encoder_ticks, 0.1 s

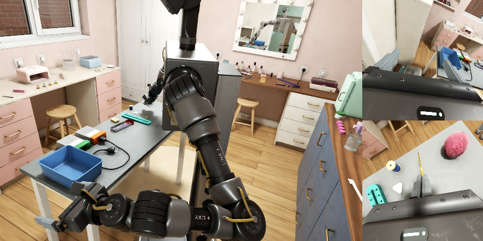R joints 8 88 -82 84 12 -24 -48, 264 -780 63, 42 -46 -79, -74 -67 0, 2. L joints -35 41 50 126 -51 6 -117, 393 456 314, 85 -43 -31, -42 -90 9, 110. Torso joints 856. Base. Camera 139 906 811, -9 -88 -46, -99 6 8
2138,3046,1112,3009,2184,1776,1498,2,1647,2518,2612,3487,1471,2118,716,110,856,0,0,2048

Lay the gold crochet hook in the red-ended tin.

2176,3041,1153,3059,2046,1674,1612,0,1647,2518,2612,3486,1471,2118,716,110,856,0,0,2048
